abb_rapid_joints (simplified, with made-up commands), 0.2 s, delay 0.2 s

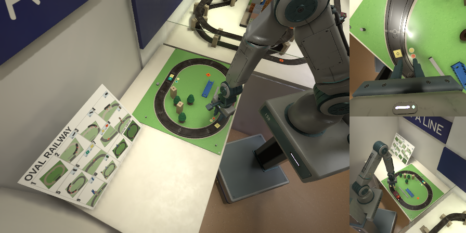R joints 30 41 -4 137 49 3 -98, 334 -179 853, 0 0 -100, 28 -96 0, 27. Torso joints 613. Base. Camera 689 192 1617, -16 -48 -86, -96 28 2
MoveAbsJ [29.6,41.2,-3.7,136.9,49.3,3.0,-97.8], v10, fine, tool0;
g_MoveTo 26.5;
Set_torso [613.0];
Set_base [0.0,0.0,0.0];

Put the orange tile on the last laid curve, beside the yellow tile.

MoveAbsJ [29.8,43.3,-22.4,128.4,56.0,18.4,-86.0], v400, fine, tool0;
